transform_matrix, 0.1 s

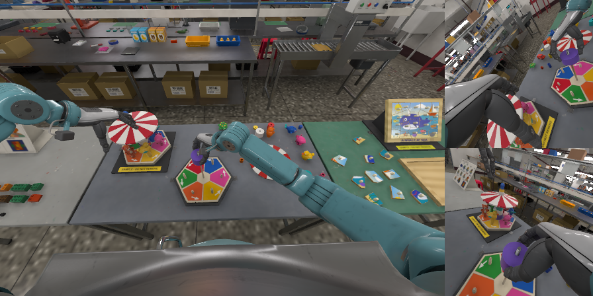R 441 80 213, -16 37 -91, 92 39 0, 51, tips 15 14 124, 21 80 125, 4 80 125. L 452 331 322, 0 0 -100, -87 50 0, 96, tips 15 12 123, 21 -106 124, 4 -106 125. Base. Camera 104 -2 699, 61 -2 -79, -3 -100 0
right matrix: -0.356 0.920 -0.163 0.441 0.841 0.391 0.375 0.080 0.409 -0.004 -0.913 0.213; gripper: 0.051; thumb: 0.015 0.014 0.124; index: 0.021 0.080 0.125; middle: 0.004 0.080 0.125
left matrix: -0.498 -0.867 0.001 0.452 -0.867 0.498 -0.004 0.331 0.003 -0.003 -1.000 0.322; gripper: 0.096; thumb: 0.015 0.012 0.123; index: 0.021 -0.106 0.124; middle: 0.004 -0.106 0.125
base: 0.000 0.000 0.000

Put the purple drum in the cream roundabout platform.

right matrix: -0.355 0.921 -0.162 0.441 0.841 0.390 0.375 0.080 0.408 -0.002 -0.913 0.164; gripper: 0.036; thumb: 0.017 0.043 0.117; index: 0.020 0.060 0.122; middle: 0.004 0.069 0.122
